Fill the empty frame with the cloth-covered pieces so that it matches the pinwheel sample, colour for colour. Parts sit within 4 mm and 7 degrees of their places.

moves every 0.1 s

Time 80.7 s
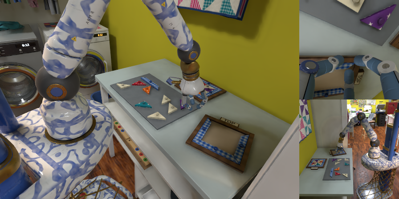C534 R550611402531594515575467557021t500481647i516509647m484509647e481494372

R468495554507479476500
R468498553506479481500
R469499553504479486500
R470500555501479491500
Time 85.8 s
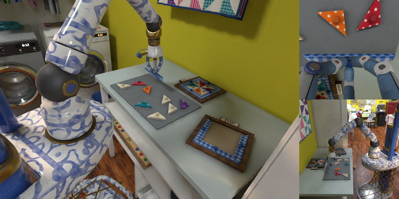C534 R513607468510599511497490599009t500487646i511506646m489506647e471503405

R525488468518523485500
R526493466520527486500
R527497466520529488500
R527499466519529491500
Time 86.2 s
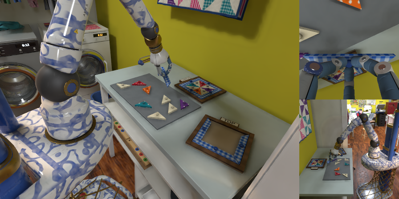C534 R526604454536589529530459586009t500487646i511506646m489506647e463494394

R528500467515529496500
R529500467512528501500
R530500467510528504500
R530499467510528505500
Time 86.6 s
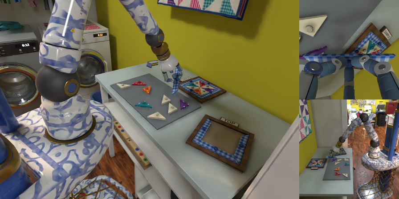C534 R538604441546584527562447558009t500487646i511506646m489506647e462493392

R529500468510528505500
R529500468510528505500
R529500467510528504500t500505498m506496497
R529500467511528503500
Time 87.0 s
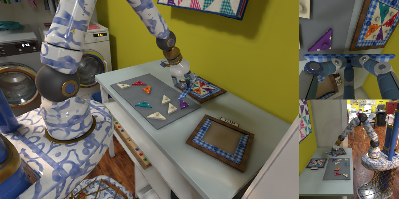C534 R551604427550584520582447520009t500487646i511506646m489506647e467493391

R529500467511528503500
R529500467511528503500
R529500468511527503500
R529499467512527502500
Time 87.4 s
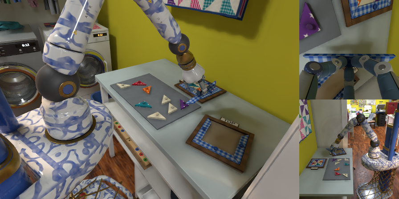C534 R564604413552584513584452476009t500487646i511506646m489506647e473495389

R529500467512528502500
R529500467511528504500
R529502468510528510500
R529504469509528516500
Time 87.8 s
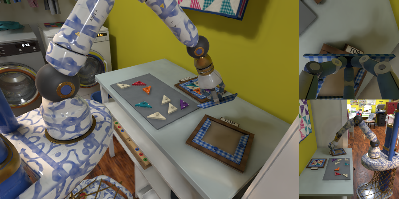C534 R576605399546588506570467437009t500487646i511506646m489506647e481500390

R528509471508528521500
R526514474506527524500
R522519478504522525500
R517523483502517523500
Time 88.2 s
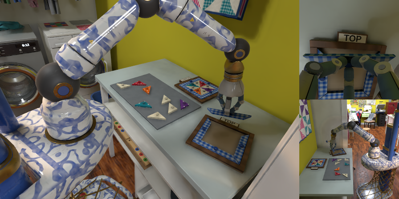C534 R586611389514599501550494413009t500487646i511506646m489506647e499517393

R511523488501511517500
R507521492501506512500
R504514496
R502509499500501501500
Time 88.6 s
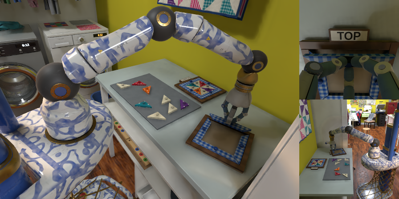C534 R588619386499600501543501410009t500487646i511506646m489506647e511532389

hold
hold
hold
hold
R499502500
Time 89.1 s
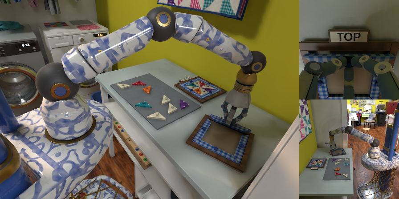C534 R588620386500600501542500409009t500487646i511506646m489506647e511532389

R499505499501500501500
R499506499
R499505499
hold
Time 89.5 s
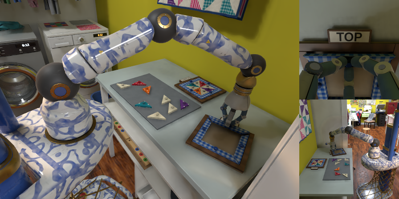C534 R588622386499600501542502409009t500487646i511506646m489506647e512533389

hold
hold
R501500500499500500500
hold
R501500500499500500500
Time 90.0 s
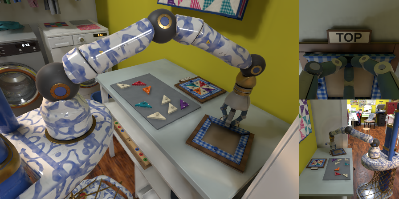C534 R588622386499600500542501409009t500487646i511506646m489506647e512534389

R500500500
R500503500
R500506500
R500507501
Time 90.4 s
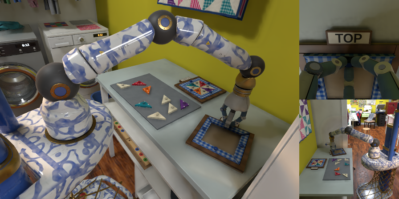C534 R588624386499600500542500409009t500487646i511506646m489506647e512534390

R500505501
R500505501
R500505501
R500502501
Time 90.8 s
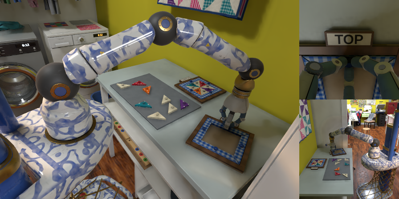C534 R588625386499600500542500409009t500487646i511506646m489506647e512535390

hold
hold
Rt500502499i497498498m504498498
Rt500501500i499500500m501500500
Rt500499500i501500500m499500500
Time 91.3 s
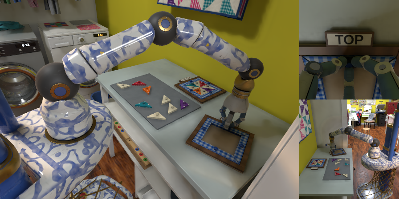C534 R588625386499600500542500409011t500487647i512507646m489507647e512535390

Rt500498500i501501500m498501500
Rt500497500i502501500m498501500
Rt500497500i503501500m497501500
Rt500497500i503501500m497501500
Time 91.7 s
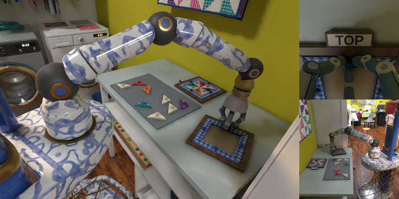C534 R588626386499600500542500409016t500484646i514508646m486508647e512535390

Ri503501500m498501500
Rt500498500i502501500
Ri501501500
R500497500
R500491500
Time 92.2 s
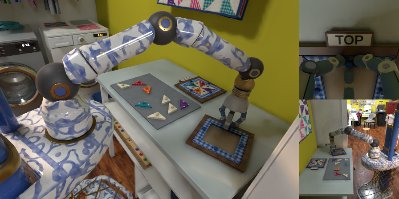C534 R588625386499600500542500409020t500482646i516509646m484509647e512535390

R498484501
R494479503500500499500
R487477507500499495500
R477478513500499489500
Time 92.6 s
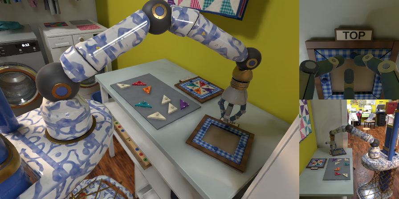C534 R584616388505600500543498410020t500482646i516509646m484509647e508528391

R467480518501499482500
R458484522502499477500
R451489524502498478500
R448494525503498483500
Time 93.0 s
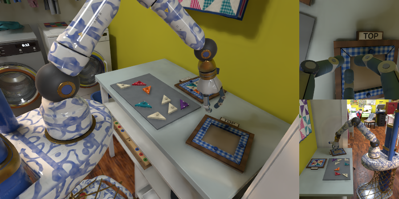C534 R567610398535594505543489410020t500482646i516509646m484509647e484504395

R449498526503498491500
R451502525502497499500
R455505525501497507500
R460508523499497515500
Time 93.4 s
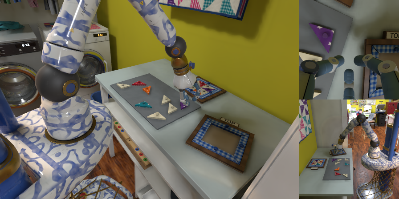C534 R546611408534594509546492412020t500482646i516509646m484509647e469496394

R467512520496498521500
R474515516494499523500
R480516512494499520500
R486514509496499515500
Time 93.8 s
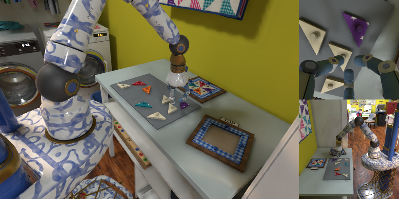C534 R536616414508600503550498413020t500482646i516509646m484509647e470501402

R492512505497500509500
R497508502
R499504500500500501500
hold
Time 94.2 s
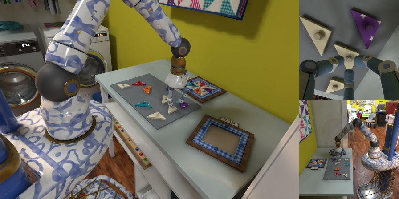C534 R533620415500600500550500413020t500482646i516509646m484509647e473504406

hold
hold
R500503500
R499507499
R499510499
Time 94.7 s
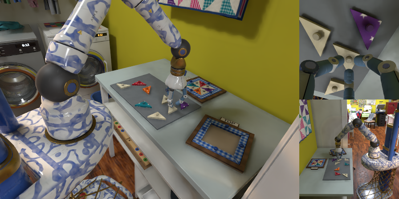C534 R533622415500600500550500413020t500482646i516509646m484509647e473505406

R499510500501499499500
R500507500
R500505499500500500500
hold
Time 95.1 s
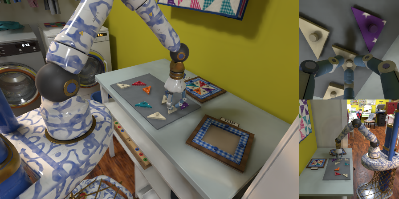C534 R533625415501600501550500414020t500482646i516509646m484509647e475506406

hold
hold
Rt500504500i497498500m505498500
hold
Rt500504500i496498500m505497499
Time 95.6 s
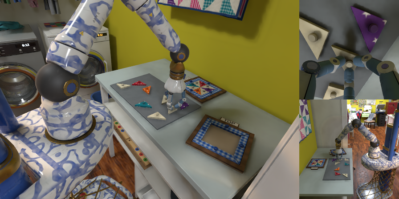C534 R533625415501600500550500414015t500485646i514508646m487507647e475506406

Rt500504500i496498500m505497499
Rt500504500i496498500m502498500
Rt500501499i498499499m503498499
Rt500504497i494496496m507496496
Rt500505497
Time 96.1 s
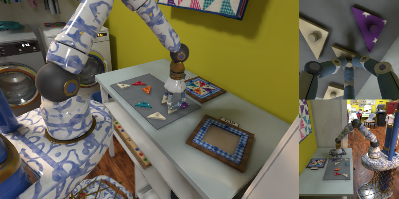C534 R533625415501600500550500414010t500486646i512507646m489506647e475506406

hold
hold
R500494500
R500487500
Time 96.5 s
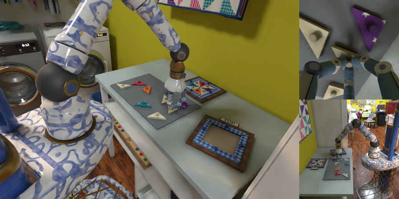C534 R533624415501600500550500414010t500487646i512506646m490506646e475506406

R501481499
R503478497500500499500
R509478491501500496500
R515480482501499491500
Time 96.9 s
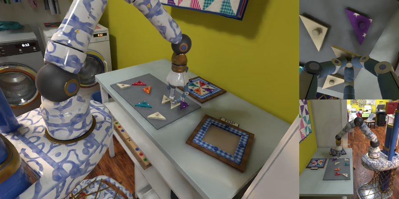C534 R536615412505600502550499414010t500487646i512506646m490506646e471502403

R522484473500497483500
R528487466499496476500
R533491461496495473500
R536495457492494473500
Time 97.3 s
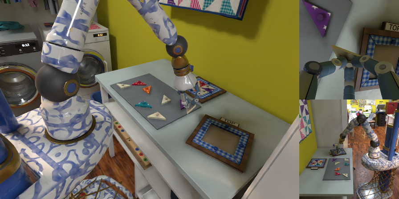C534 R547610400533594501552483416010t500487646i512506646m490506646e468496395

R538499457490494478500
R539500456489494485500
R540502456489494497500
R540504457491495507500
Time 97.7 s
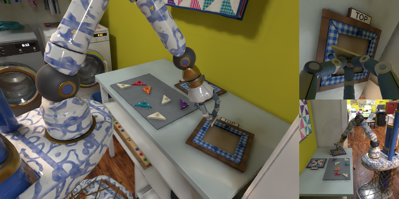C534 R566610380551586492555460427010t500487646i512506646m490506646e477497390

R539506460496495517500
R535509463500494525500
R529512469504494528500
R523514475507496528500
